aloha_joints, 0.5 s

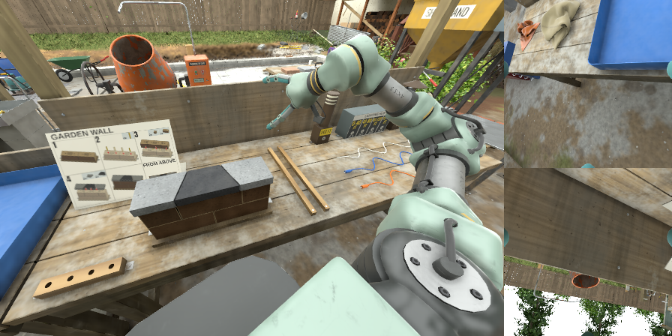R joints 88 81 -54 123 -135 92 119, 504 -419 1168, 81 0 -58, 15 97 21, 142, tips 0 -82 147, 71 41 147, -71 41 147. L joints 119 -4 80 131 83 104 117, 374 568 1167, 67 47 -57, 37 -88 -29, 142, tips 0 82 146, 71 -41 147, -71 -41 147. Torso joints 330. Base. Head -33 41. Camera 95 -48 1373, 63 -41 -66, -55 -84 0
[2.080, -0.063, 1.392, 2.283, 1.449, 1.813, 2.047, 1.00, 0.000, 0.082, 0.146, 0.071, -0.041, 0.147, -0.071, -0.041, 0.147, 1.535, 1.413, -0.951, 2.142, -2.359, 1.605, 2.069, 1.00, 0.000, -0.082, 0.147, 0.071, 0.041, 0.147, -0.071, 0.041, 0.147, 0.330, 0.000, 0.000, 0.000, -0.576, 0.719]

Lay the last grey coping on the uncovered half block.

[2.080, -0.063, 1.392, 2.284, 1.449, 1.813, 2.047, 1.00, 0.000, 0.083, 0.146, 0.070, -0.041, 0.147, -0.071, -0.041, 0.147, 1.530, 1.418, -0.948, 2.141, -2.357, 1.588, 2.074, 1.00, 0.000, -0.082, 0.147, 0.071, 0.041, 0.147, -0.071, 0.041, 0.147, 0.330, 0.000, 0.000, 0.000, -0.575, 0.719]
